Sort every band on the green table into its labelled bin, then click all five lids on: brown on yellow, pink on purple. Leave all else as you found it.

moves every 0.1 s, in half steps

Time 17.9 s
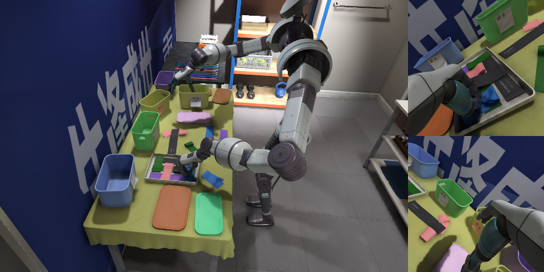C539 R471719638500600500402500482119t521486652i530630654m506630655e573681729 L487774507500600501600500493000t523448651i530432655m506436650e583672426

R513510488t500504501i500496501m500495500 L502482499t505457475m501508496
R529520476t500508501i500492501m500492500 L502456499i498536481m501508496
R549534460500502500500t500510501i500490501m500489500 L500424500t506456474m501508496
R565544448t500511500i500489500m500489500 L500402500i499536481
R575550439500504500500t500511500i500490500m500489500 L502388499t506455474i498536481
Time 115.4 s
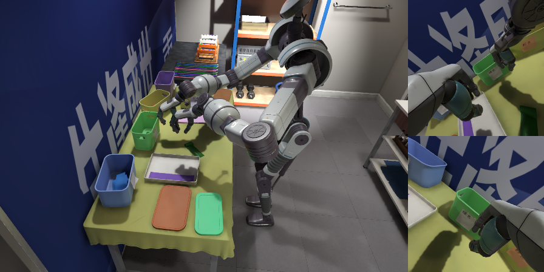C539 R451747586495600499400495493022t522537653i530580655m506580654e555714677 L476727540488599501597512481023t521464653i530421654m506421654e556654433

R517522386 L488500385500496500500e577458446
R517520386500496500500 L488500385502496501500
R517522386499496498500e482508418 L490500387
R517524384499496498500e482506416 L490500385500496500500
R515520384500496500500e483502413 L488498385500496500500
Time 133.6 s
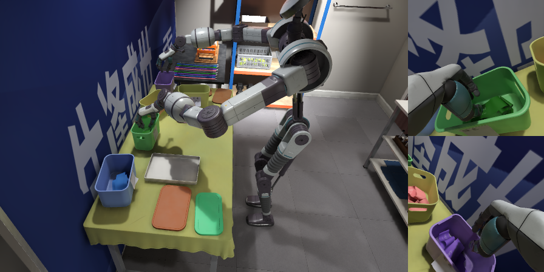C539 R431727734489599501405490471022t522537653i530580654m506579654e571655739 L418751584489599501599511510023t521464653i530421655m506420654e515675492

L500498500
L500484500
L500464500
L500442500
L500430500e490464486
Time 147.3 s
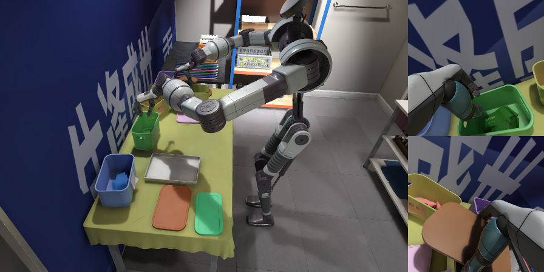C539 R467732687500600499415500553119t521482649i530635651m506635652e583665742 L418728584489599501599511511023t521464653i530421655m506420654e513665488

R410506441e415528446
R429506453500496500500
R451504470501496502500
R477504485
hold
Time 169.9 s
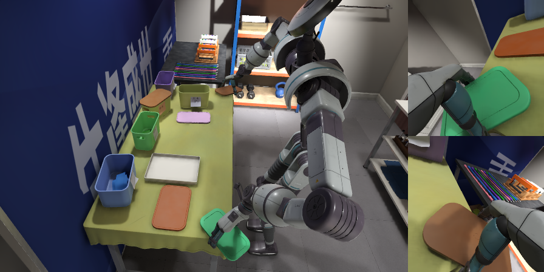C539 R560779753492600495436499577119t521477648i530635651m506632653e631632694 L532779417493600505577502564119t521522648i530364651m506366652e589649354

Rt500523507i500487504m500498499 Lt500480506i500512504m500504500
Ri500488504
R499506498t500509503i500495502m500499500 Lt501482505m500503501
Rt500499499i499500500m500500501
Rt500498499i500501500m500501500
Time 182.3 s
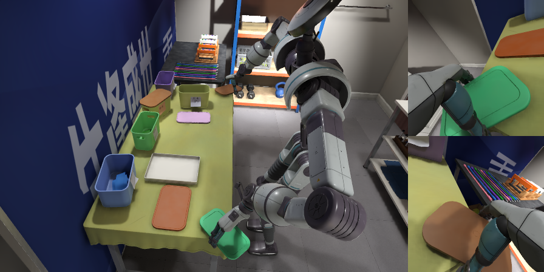C539 R561778754493600495436500577119t522484650i530636650m506635652e631632694 L532778417494600506577501564119t522518649i530364650m506366653e590648353

R500484500 L502482499t498495501
R495478495 L496478507t499492502i499510503m500507501
R486482485500502500500 L487482520500504500500
R472490472500504500500 L473490538500506500500t499491502
R458496459502506499500 L462494550499508498500
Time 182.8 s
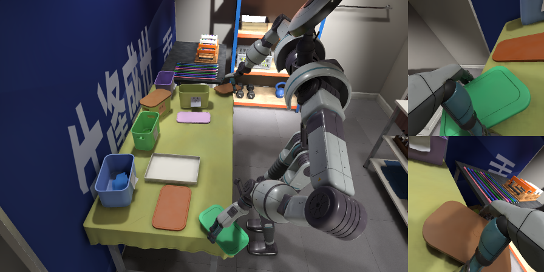C539 R559774751492600495437499578119t522484649i530636649m506635652e631628694 L530774421494600506578501562119t522518649i530365650m506366653e590648353

R451496455501506498500 L456496559499510498500t499493501m500508501
R450484443501508498500t498506501i500489504m500493501 L451492573499512498500
R451464434501512498500 L445486587500514500500
R473436437501514498500 L441476597500516500500e440552532
R501414450499512498500 L445472597498516501500e436548534
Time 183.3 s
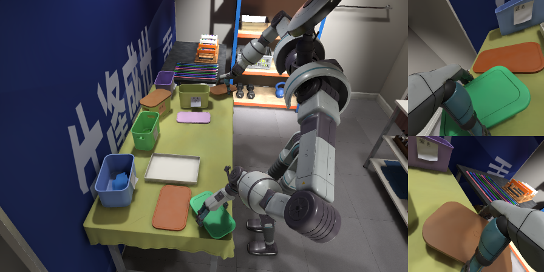C539 R547767736494600497444499583119t522483649i530636650m506635652e630622694 L517771441496600506584500554119t522517649i530365650m505366653e578660359

R520400459499512498500 L448466601498516501500e436546538
R528396464499512498500 L452464600499516498500e437546542
R522400457499512498500 L452462600499516498500e433542545
R511406449499512496500 L452464600500516500500e430540550
R489416435499514496500 L446462599498516501500e430536554
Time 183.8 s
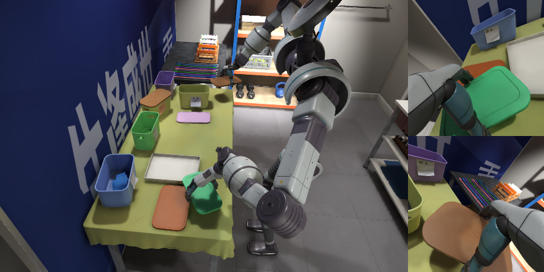C539 R552742725496600499454499589119t522483649i530636650m506635652e634596690 L504762466497600505591500541119t522517649i530365650m505366653e561671370

R469432423499514496500 L445464597498516501500e429532558
R453458415499514496500 L443466596499516498500e427528561
R440478415499514496500 L438466595500516500500e428522563
R430492415499514498500t497506501 L434466592500516500500e428516565
R426500416499512498500 L431466591498516501500e429510567
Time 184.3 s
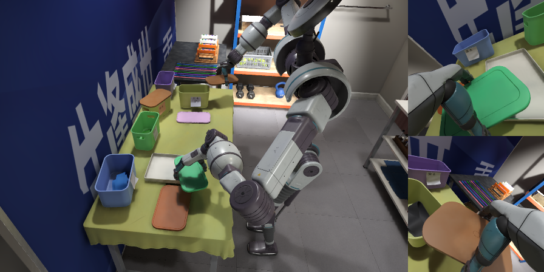C539 R540731704498600499466500594119t522483649i530636650m506635652e631595690 L489754491499600504596500528119t522517649i530365650m505366653e543678385

R429508420499512498500 L428470587498516501500e431508568
R430508423499510498500 L423468585500516500500e435502567
R442506439499508498500 L420470581500514500500e439496566
R458504453500506500500 L419470577500514500500e441492567
R477502475 L419470577501516502500e444490569
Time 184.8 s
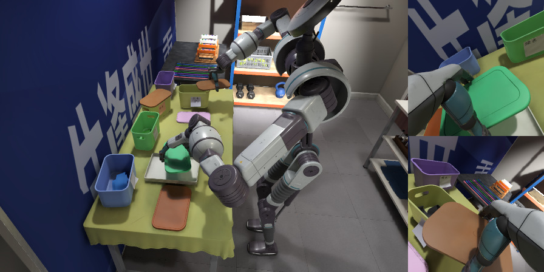C539 R525733687500600500474500596119t520483649i530636650m506635652e627621694 L469746512500600502599500515119t522517649i530365650m505366653e525678403

R491504490 L419474577501516502500e446490568
R498500499500500500500t500506502 L417472578499516502500e449488572
L417470576499516502500e452484575
L417472576500516500500e454482574
L417474576500514500500e456482576
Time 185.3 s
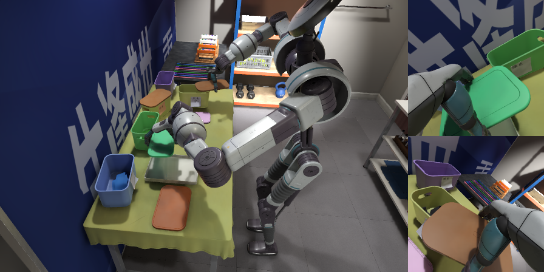C539 R523733685500600500474500597119t521481649i530635650m506634652e626625695 L448739532501600501600499500119t522517649i530365650m505366653e512674422

L419474576501514502500e460482577
L422472573501514502500e464480576
L437480558501512502500t498494501i500511504m501509502e473484563
L456488543501508502500
L473492524501506504500
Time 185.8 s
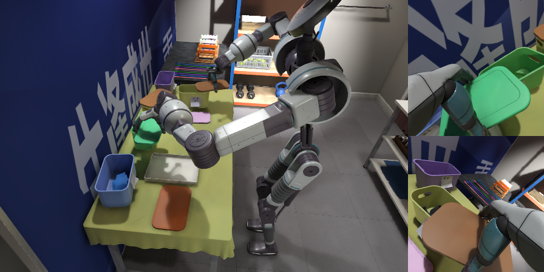C539 R523733685500600500474500597119t521481649i530634650m506634652e626625695 L430734549501600500599499489119t522518649i530365651m506366653e504670440

L489496507501502502500
hold
Lt498495501i499509503m500507501
hold
Lt499495501
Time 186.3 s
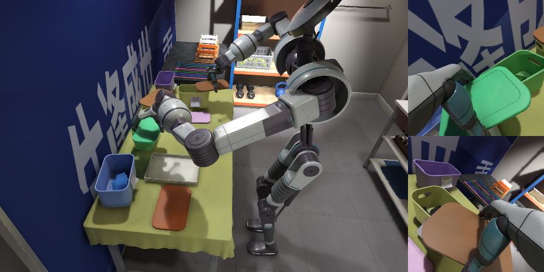C539 R523733685500600500474500597119t521481649i530634650m506634652e626625695 L429733550500600500599500488119t521518649i530365651m506367653e503670441

R496500501500502500500 L497502505t499495501
R479502506500504500500 L491504521
R457506511499508498500 L484506540501500498500
R434510518497512497500 L475510562
R419510522497516497500 L467512579501500498500e485498585
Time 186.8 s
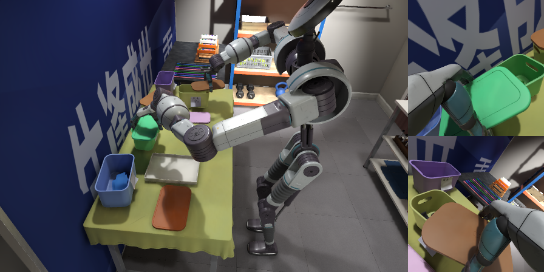C539 R514734688502600498481502598119t521481649i530634650m506634652e624638694 L425735559502600501599498488119t521519649i530365651m506367653e502670449

R411512522498518499500t501509502 L464512588503500495500e486496597
R409512522498518499500 L461512587e489496600
R412514519498518499500 L466516582503500497500e495500599
R424518516499516498500 L470518572504500499500
R441520512500512500500 L475518554504498499500
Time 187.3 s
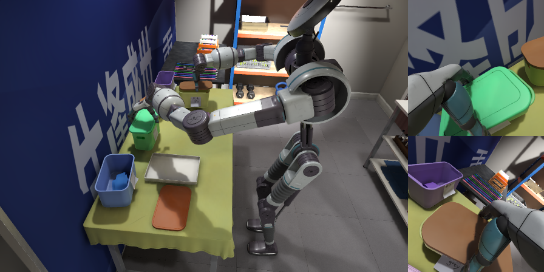C539 R492738693503600494496506600119t522482649i530635650m506634652e607669686 L416739580506600503599494488119t521519649i530365651m506367653e500670474

R461520508500508500500 L485520535
R483516507 L494518516502500499500
R497514503 L497514503
R501514502t498507501 L499514498
R501514498 L502514499
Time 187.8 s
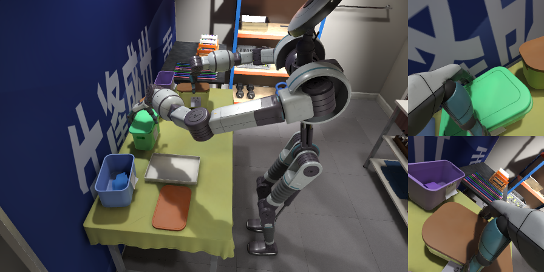C539 R489742694503600494498506600119t522482649i530635650m506634652e602675683 L415744583507600504599494488119t521519649i530365651m506367653e501672481

R505510495 L507510504
R510504491 L511504510
R514500490 L513500509
R512502491501500498500 L512500507501500502500
R506504492504500499500i499489504m501493502 L510502506501500504500t500495501i500508502
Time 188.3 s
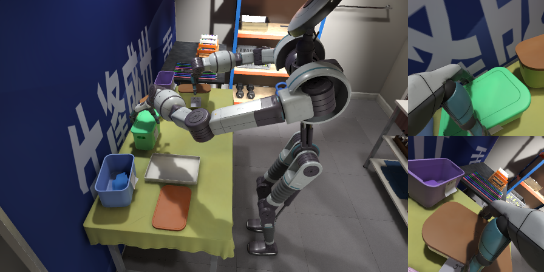C539 R491743692504600495498505600119t522483649i530635650m506635652e603675683 L418745585506600504599495488119t521519649i530365651m506367653e502673482

R502506493506500500500e496498501 L505506503502500508500
R501508496509500502500 L502508501501500510500
R499510498509500502500 L500508500498500509500t500493502i499509503
R500508500505500503500 L498506501497500505500t500492502m500507501
R501508502499500504500 L498504501496500501500e500492508
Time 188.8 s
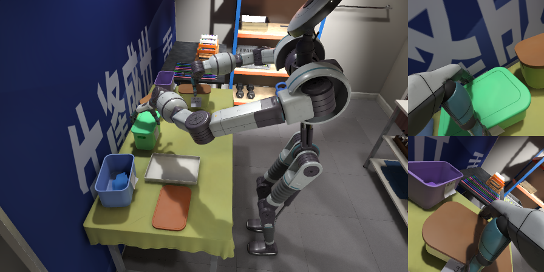C539 R491745691502600502499498600119t522483649i530636650m506634652e603675683 L418746585500600504599501489119t522518649i530365651m506367653e502675480

L500504500e500492506
L498504501498500501500
Lt498494501
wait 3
R498510501t498516503i500482504m500490501 L498506501t498484503i500516504m500510501
R498514501t498528505i500474506m500486502 L498512501t498472505i500524506m500515502
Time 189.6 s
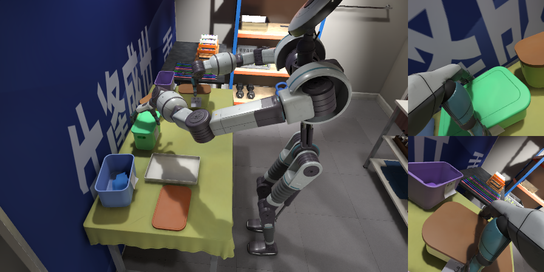C539 R491745691501600501499499600119t522483649i530635650m506634652e604675683 L418747585500600502599501488119t522518649i530365651m505367653e502674481

R500522500t498529505i500474506 L500520500t498471505i500524506
R500530500m500486502 L498528501m501515502
R500536500 L498536501
R498540501499500498500t501534505i499478505m500489501 L498542501t500468504m501513501
R498540501 L498544501
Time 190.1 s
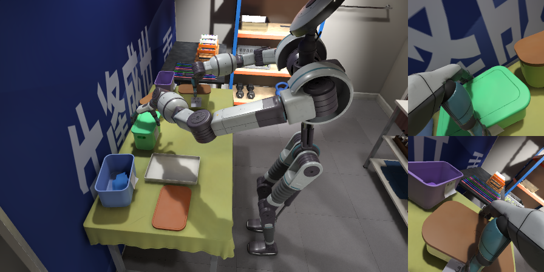C539 R491746691500600502499498600119t521484650i530636650m506633652e604676683 L418748585499600503599502489119t522517649i530365650m506369654e503675482

R498540501 L496544499
R497538503 L494542500
R495536505 L492538500
R496524507 L492524500
R496512507 L492508500
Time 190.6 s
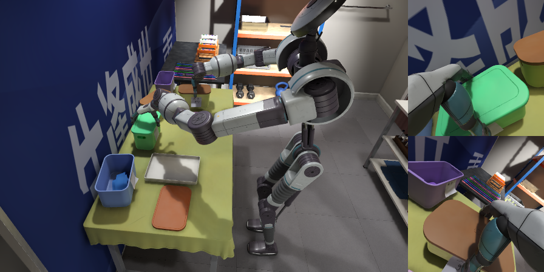C539 R492747691500600502498498600119t523487651i531639648m507635651e604677683 L419749585498600504599503488119t523513650i531361649m506366653e503676482

R496498507 L490496501
R495486505 L492484502e492480500
R497476505 L494474502
R499470502 L498466501
R502478499
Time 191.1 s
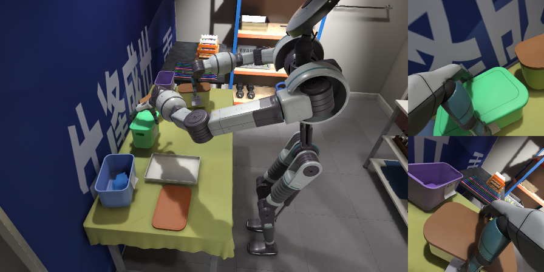C539 R491743692500600501499499600119t523487651i530639648m506635652e604675684 L417744585499600502599501488119t523512651i531360648m506364653e501673480

R503492497 Lt498476502i498527507m500515502
L502506499t498484502i498522507m500512502
Lt498491501i498517506m500510502
Lt497498499i499513505m501507501
Lt497487502i499521507m501512502
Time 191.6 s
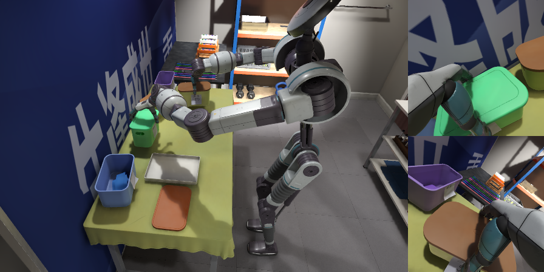C539 R491742692501600501499499600119t523487651i530639648m506635652e604674684 L417743585499600502599501489119t523514651i530360648m505365653e501672480

Lt498473503i499528508m501516502
Lt499469504
Lt500468504m501512501
Lt501469504
hold
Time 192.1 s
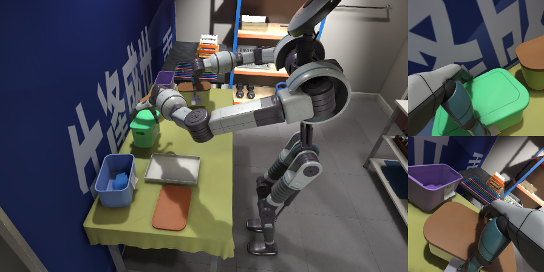C539 R491742692501600501499499600119t523487651i530639648m506635652e604674684 L417743585499600502599501489119t522515650i531363650m506367653e501672480

hold
hold
hold
hold
Lt499471503i498528507m501515502
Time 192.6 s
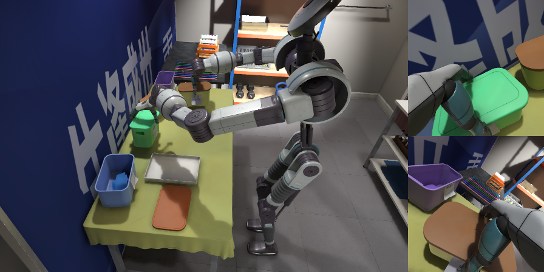C539 R491742692501600501499499600119t523487651i530639648m506635652e604674684 L417743585499600502599501489119t523513651i531360649m506365652e501672480

hold
hold
hold
hold
R502514499 L502518499
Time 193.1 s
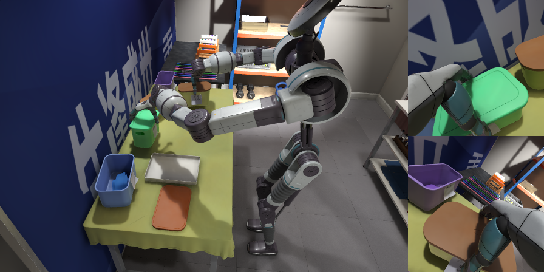C539 R491742692501600501499499600119t523487651i530639648m506635652e604674684 L417743585499600502599501488119t523513651i530360648m506365652e501672480

R502526499 L502532499
R502528499 L502534499
R500516500t499523503i499481506m501490501 L500518500t498479503i500522507m501512502
Rt500507502i500494503m500497501 Lt499493501i500507503m500504501
R500502500t500499500i501500500m500501500 L500506500t500501500i501500500m499500500
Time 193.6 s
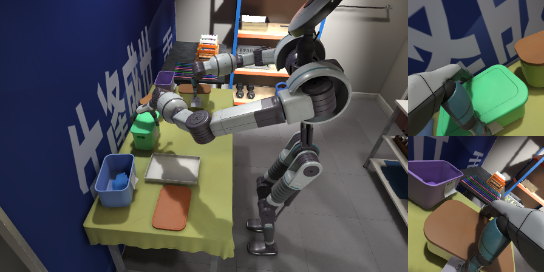C539 R491746692500600501499499600119t522486651i530641648m506637652e604676683 L418748584499600503599501488119t523513651i530358648m506364653e503675481

R498498501 L501502502m500500499
R498494501t500500499i500499500m500500499 L499496502t500501499i500501500m500500499
R500484500i500500499m500501498 L500484500i500500499m500499499
R500470500t500499498i500503497m500503497 L500470500t500501499i500497498m500497498
R500448500t500492495i500507495m500506495e501474510 L502450499t499508495i500494495m500493494e490472492
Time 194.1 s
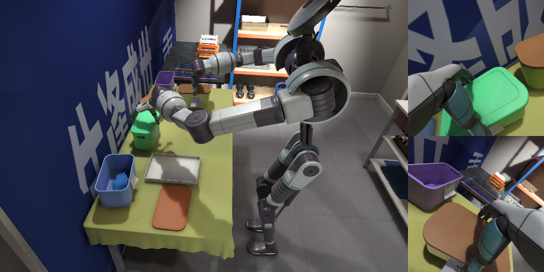C539 R491742692501600501499499600119t523483649i530642646m506639649e604675684 L418744585499600503599501488119t523517649i530357646m505361650e502674481

R502436499t499489494i500505496m500506495e499468513 L502436499t499511494i500496497m500493493e487466489
R500440500t499491496i500502499m500504498 L499436498t498509495i500500499m500496496e487468489
R500456500t499496499i500498502m500501500 L501448498t499504498i500503502m500499500e490476492
R499464502i500497502 L500456500e490478494
R499466502 L499460502
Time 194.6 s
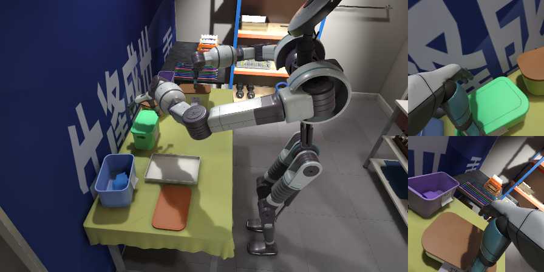C539 R491729692501600501499499600119t521473644i530643645m506644646e604669686 L418730585499600502599501489119t521526644i530357645m505356646e499667478

R501482498 L500478500
R499492498 L500490500
hold
hold
R500502500
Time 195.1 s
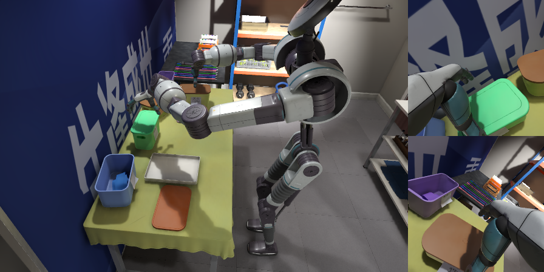C539 R491727692501600501499499600119t521473644i530643645m506644646e604668686 L418728585500600502599501489119t522526644i530357645m505356646e498665478

Re500484506
Re497468511
Re495462512
Re494462510
Re496466509
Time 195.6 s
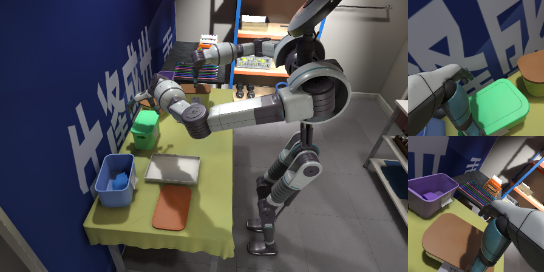C539 R491727691501600501499499600119t521473644i530643645m506644646e603662688 L418727585499600502599501489119t522526644i530357645m505356647e498665478

Re496468507
Re496470507
Re496468507
hold
hold
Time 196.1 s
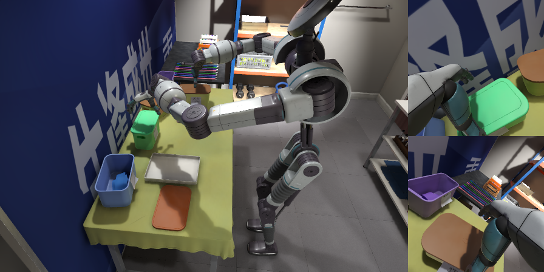C539 R491727691501600501499499600119t521473644i530643645m506644646e602655690 L418728585500600502599501489119t522526644i530357645m505356647e498665478

hold
hold
R501500498i500501499 L501502496t500501500
R507500480t500503501i500498502m500498502 L509502479t500505498i500496497m500496497
R515502455t500506502i499497501m500497501 L517502454t500509495i500493494m500493494
R524504427t500501500i500501500m500498501 L528506426t499510492i500490491m500490491
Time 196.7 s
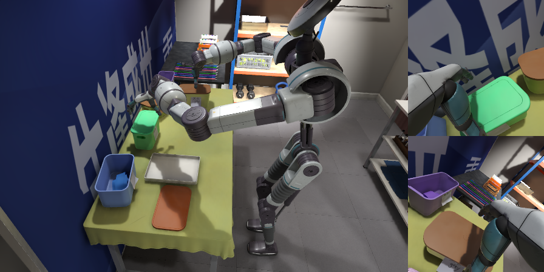C539 R493728688501600501499499600119t521475645i530642646m506642648e602655690 L419728581499600502599501489119t522531642i530354643m505353644e499666473

R531504407i500499501e498504499 L535506406500500500500t500509491i500490491m501491491e507508395
R534506396t500507502i500495502m500497501e491510496 L540512394e511508387
R532512394500502500500t500499500i500500501m500500501e485520492 L540516394e518508388
R525532398t500502501i500499501m500499501 L542524396e525512392
R516548405t500508503i500495502m500497501 L539524397e528510395
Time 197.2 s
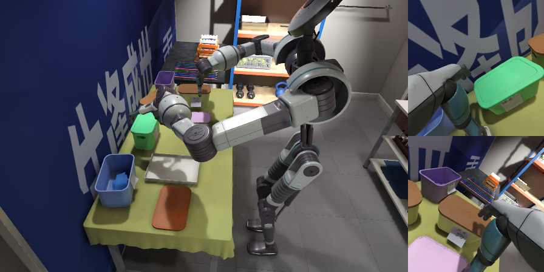C539 R500731663500600502500498600119t521477646i530641647m506641648e600659688 L429731555498600502599502489119t522540633i530344634m506344635e502669445

R499568419t500498499i500499500m500500499 L539528397498500499500e533510398
R485586438i500502499m500501499 L541536396e536512403
R471596462500502500500 L539536398e541508406
R464598481 L537538399e544506410
R461598494m500501500 L538542401e547506413
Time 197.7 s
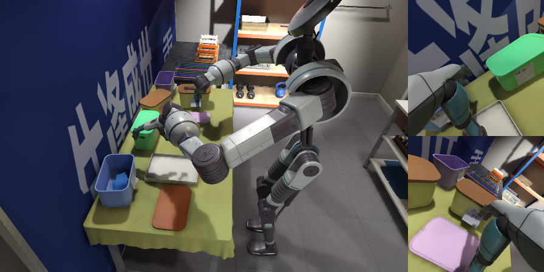C539 R496752649500600502501498600119t521476645i530641647m506641648e590674681 L439739529498600501599502489119t522540633i530344634m506344635e512672419

R461592500 L538544401e550506416
R468570504 L538542401e553502418
R476546504502500501500 L538542401500498500500e555500421
R490524503 L538544403e558498424
L538542403e559494428
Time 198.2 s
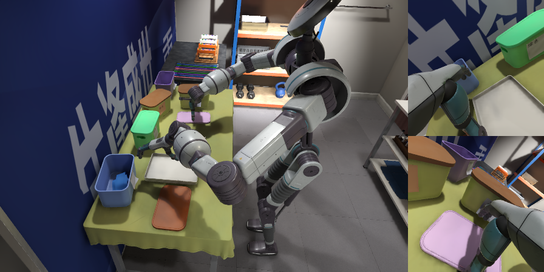C539 R489768649501600502501498600119t521476645i530641647m506641648e584683674 L449750504498600501599502489119t522540633i530344634m506344635e526672398

L538542403e560492430
L540544400498500499500e563492433
L538544401e563490435
L536540401e563484440
R500502500 L538546401e564484444
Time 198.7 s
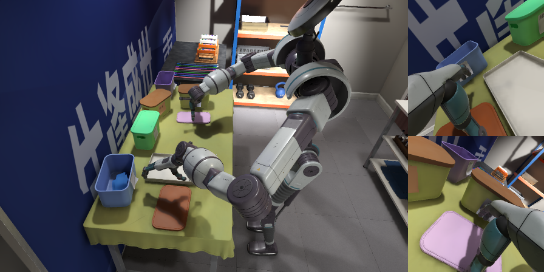C539 R489768649500600502501498600119t521476645i530641647m506641648e585683675 L459761479498600500599502489119t522540633i530344634m506344635e543670381

L538542403e563482448
L537540405e560480453
L535540414500498500500e553482459
L526530433e542486470
L519520454e528490480
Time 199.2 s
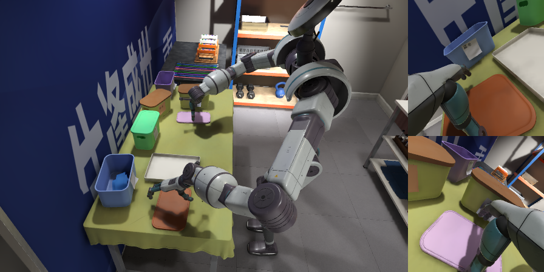C539 R489768649500600502501498600119t521476645i530641647m506641648e585683675 L468771456498600500599502490119t522540633i530344634m506344635e557665370

L508508475
hold
hold
hold
R500518500 L500520500
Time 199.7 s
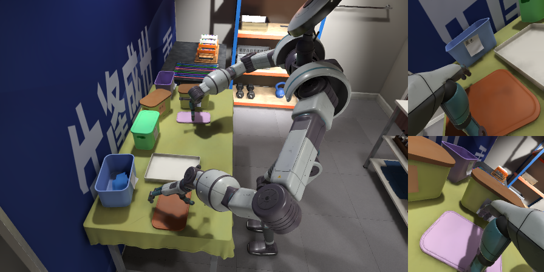C539 R489768649500600502501498600119t521476645i530641647m506641648e585683675 L469772453498600500599502490119t522540633i530344634m506344635e559665368

R502536499 L500536500
R502546499 L500546500
R498538501t500500501i500498501m500499501 L499536502t500498502i500502501m500501501
R498524501t500504503i500495503m500495503 L501524502t500495506i500505504m500504504
R502514499 L500512500
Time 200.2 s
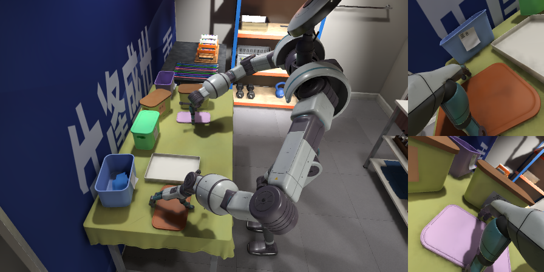C539 R489777649500600502501498600119t521476646i530639648m506640649e584687672 L469781453498600500599502490119t521539635i530346635m506345636e558669371

Rt500505503i500496503m500495503 Lt500498503i500503504m500504504
Rt500505503i500496503m500495503 L500504500t500500498i500503503m500504504
Rt500506503i500495503m500495503 Li500504504m500505504
Rt500504501i500498501m500498500 Lt500498501i500501500m499500500
Rt500509503i500495502m500496501 Lt500495504i500501500m500501499
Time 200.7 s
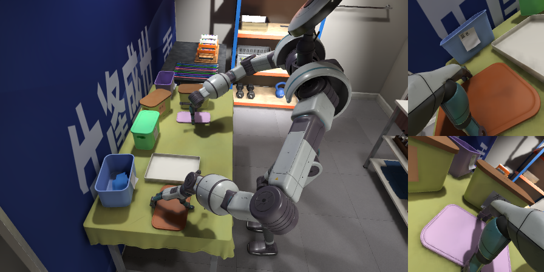C539 R489777649500600503501497600119t522478648i530634652m506637652e584687672 L469780453497600500599503490119t522539635i530350640m506349641e558670371

Rt500513504i500493502m500494501 Lt500494504
R502504501t500514505i500492503 L501502498t500495504i500503501m500502501
R523502500498494501500t500513504 L520500489500492500500
R549500499498486501500 L541496477500484500500t500497503
R579500500499478498500e558460540 L567498465501476502500t499498501m500503501e541486475
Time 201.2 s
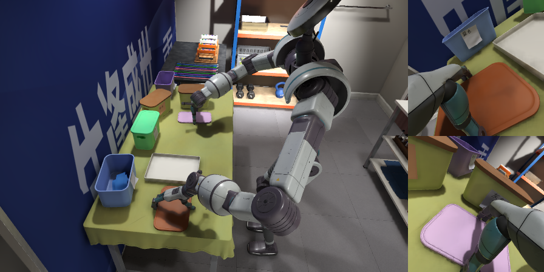C539 R493776649500600502497498600119t523480649i530635652m507635652e588685675 L472780451499600500600501495119t522536638i530350639m506349640e561669369

R595500499500472500500e568450546 L582498457499472502500
R599500500500470500500e572444545 L587500454498468501500
R599502498500470500500 L588502456500468500500
R597500505499470498500 L586502456500468500500i500503502
R596502512498470499500 L587504454500468500500
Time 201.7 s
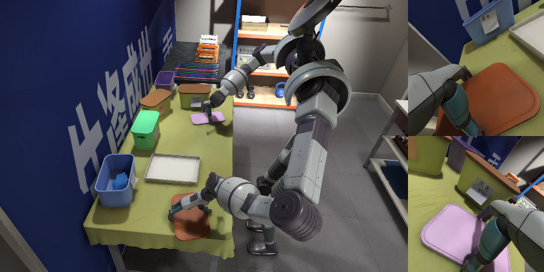C539 R517776649499600503471497596119t523480649i530634652m506635652e606672685 L493780440498600500598502522119t521537637i530351640m506350640e572665362

R590502528499468498500 L585502454498470501500t500498501
R584500542500466500500 L587502454498470501500
R574502561500466500500 L587502454498470501500
R563502574498466499500 L585502454498468501500i499502501e529478484
R555500581499466498500 L585502454498468499500e526478487
